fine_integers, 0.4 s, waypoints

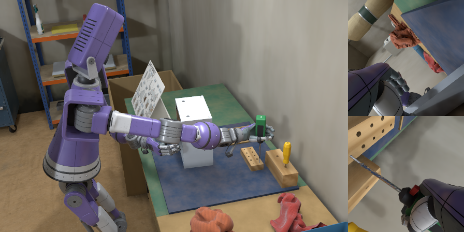R 786 -165 1033, 85 -53 -5, 53 85 -6, 0, tips 15 46 120, 21 58 120, 4 47 123, -13 61 122. L 384 -35 988, 99 -8 14, 8 100 0, 46, tips 15 -16 124, 21 -77 125, 4 -78 125, -12 -77 122. Base. Camera 134 -1541 1999, 14 86 -49, 98 -20 -6
78601,-16511,103332,4034,15944,-4790,0,1526,4562,11957,2057,5832,12046,421,4743,12255,-1310,6127,12221,38407,-3520,98771,559,14336,-710,4606,1500,-1625,12412,2138,-7692,12523,440,-7771,12510,-1219,-7742,12151,0,0,0

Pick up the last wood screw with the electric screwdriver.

78636,-16566,104889,4041,15981,-4786,0,1832,8147,9572,1995,5309,11898,528,3555,11636,-1314,6137,12226,38213,-3380,98655,557,14339,-709,4619,1509,-1606,12412,2136,-7698,12521,443,-7726,12506,-1216,-7754,12151,20,-4,-1
